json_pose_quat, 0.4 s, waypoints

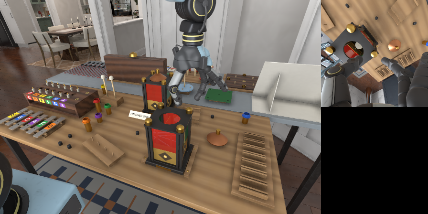R 541 -308 252, 1 0 -100, 65 -76 1, 52, tips 0 -45 176, 30 125 157, 0 30 178, -30 125 157. Base. Camera 11 -362 541, 81 25 -53, 27 -96 -4
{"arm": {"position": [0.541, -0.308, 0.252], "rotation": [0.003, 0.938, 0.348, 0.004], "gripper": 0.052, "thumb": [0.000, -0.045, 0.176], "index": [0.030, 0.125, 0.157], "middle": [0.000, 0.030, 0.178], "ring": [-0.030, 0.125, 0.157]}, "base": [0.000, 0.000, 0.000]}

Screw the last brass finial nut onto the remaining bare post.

{"arm": {"position": [0.541, -0.308, 0.249], "rotation": [0.003, 0.899, 0.437, 0.004], "gripper": 0.031, "thumb": [0.000, -0.034, 0.175], "index": [0.030, 0.124, 0.157], "middle": [0.000, 0.020, 0.176], "ring": [-0.030, 0.124, 0.157]}}
